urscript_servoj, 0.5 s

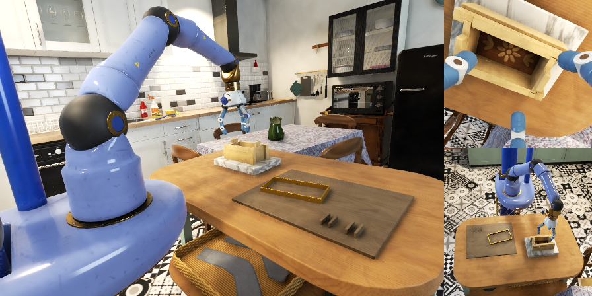R joints -30 44 -19 68 8 70 -69, 603 160 149, 1 -9 -100, 15 98 -9, 89, tips 0 -53 147, 45 26 147, -45 26 147. Torso joints 546. Base. Camera -56 -489 299, 64 73 -23, 74 -67 -8
servoj([-0.5151, 0.7645, -0.3346, 1.1918, 0.1453, 1.2299, -1.2017])
rq_move(96)
set_thumb([0.000, -0.053, 0.147])
set_index([0.045, 0.026, 0.147])
set_middle([-0.045, 0.026, 0.147])
set_torso([0.546])
set_base([0.000, 0.000, 0.0000])

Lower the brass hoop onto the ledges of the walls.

servoj([-0.4348, 0.6405, -0.4390, 1.4654, 0.2188, 1.1147, -1.0494])
rq_move(4)
set_thumb([0.000, -0.078, 0.147])
set_index([0.068, 0.039, 0.146])
set_middle([-0.068, 0.039, 0.146])
set_base([0.000, 0.000, 0.0001])
